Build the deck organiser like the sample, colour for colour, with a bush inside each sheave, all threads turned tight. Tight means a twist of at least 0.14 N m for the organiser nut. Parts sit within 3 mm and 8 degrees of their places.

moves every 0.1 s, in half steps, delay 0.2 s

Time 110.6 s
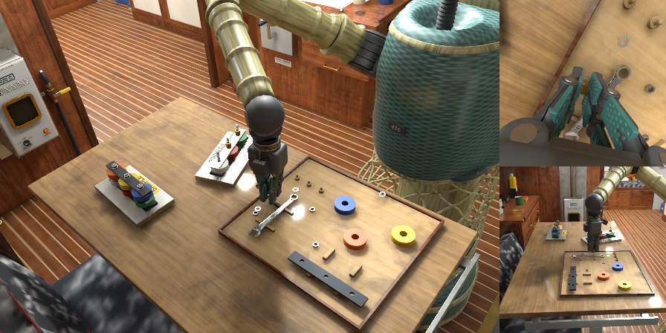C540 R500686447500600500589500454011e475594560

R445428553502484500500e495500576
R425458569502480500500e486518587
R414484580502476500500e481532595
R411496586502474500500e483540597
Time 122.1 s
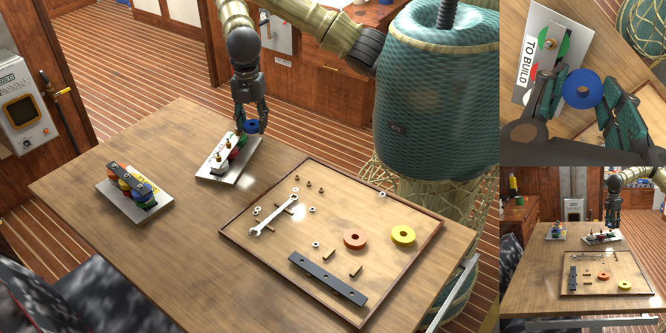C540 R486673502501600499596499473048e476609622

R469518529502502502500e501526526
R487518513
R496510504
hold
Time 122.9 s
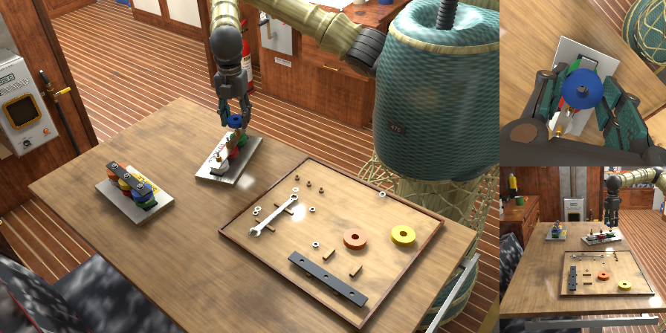C540 R478677510500600500596500472048e476616630

R502522500
hold
R500504500
hold
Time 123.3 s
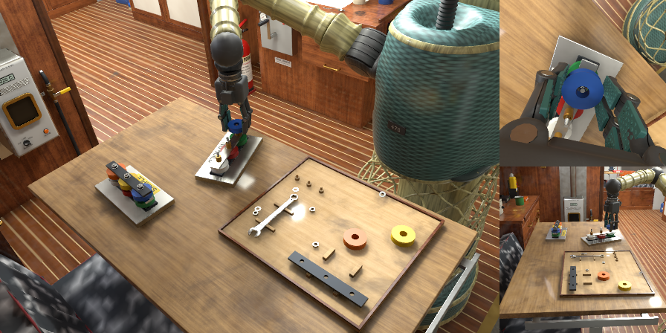C540 R478681510500600500596500472048e476617630

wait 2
R502500498
R502502498
R500506498
R500510500
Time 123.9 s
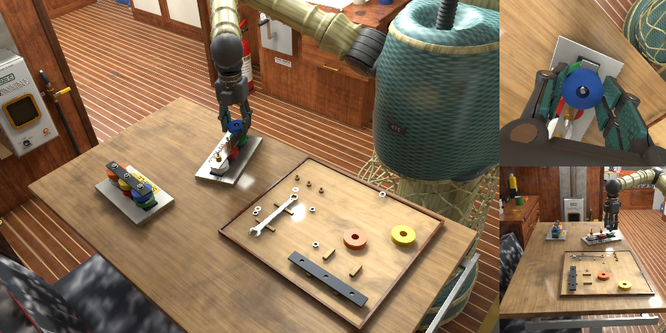C540 R478681510500600500596500472048e476617630

R502510500
R502510498
R502510498
R500510500
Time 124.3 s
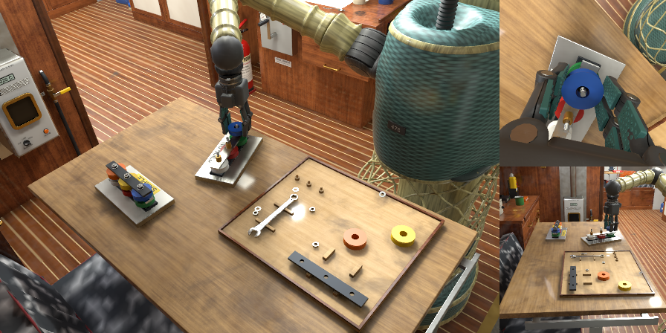C540 R478683510500600500596500472048e475618630

R500510500
R500510500
hold
R502502500
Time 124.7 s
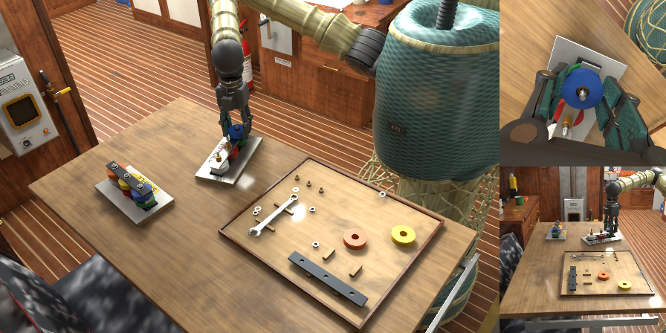C540 R478686510500600499596500472048e475618630

hold
hold
R500502498500500498516
hold
hold
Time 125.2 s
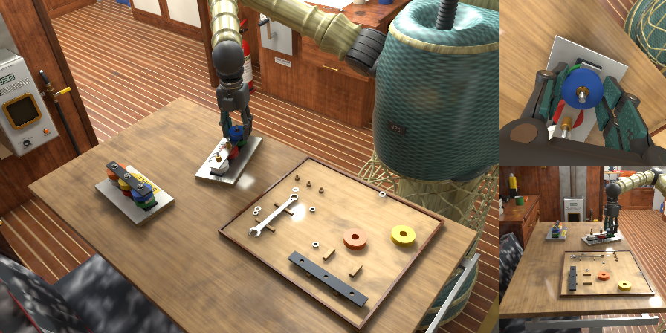C540 R478686510500600500596500472049e475618630

R502498500
R502494500
R502480500
R500462500e504492500
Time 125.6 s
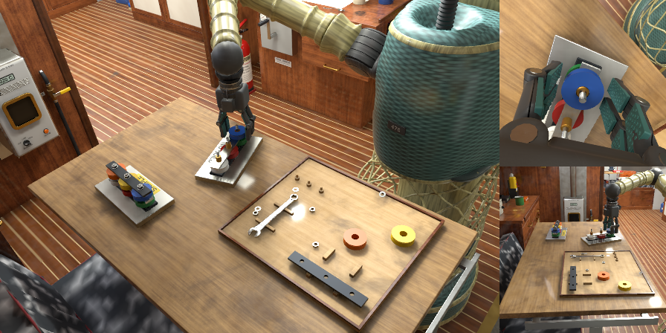C540 R478686510501600500596499472064e475618630

R502442498e508482499
R505436494e509478495
R514456479e502474478
R528482461e496468457
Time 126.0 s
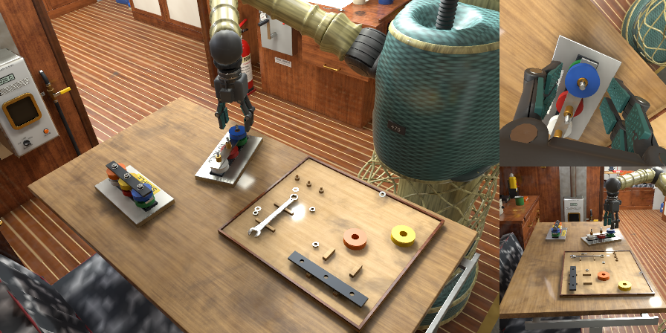C540 R478675510500600500596499472064e477615630

R547496434e491454429
R563498414e491442405
R574500401e493438387
R579500393500500502500e496442377
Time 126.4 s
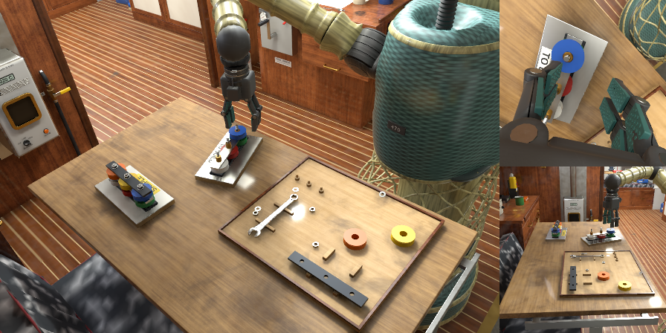C540 R487673497500600500596500472064e475605616

R579500391e502446372
R579500391e508452372
R581500391e512456371
R581500391e518462371
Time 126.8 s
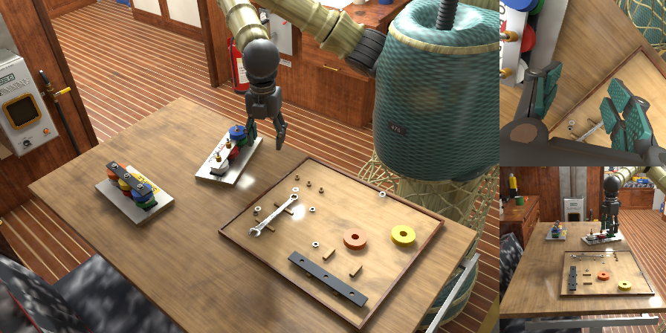C540 R504673474499600501596501472064e476593588

R579500391e524470372
R579500391e530476374
R579500391e534480375
R579502391e538486377
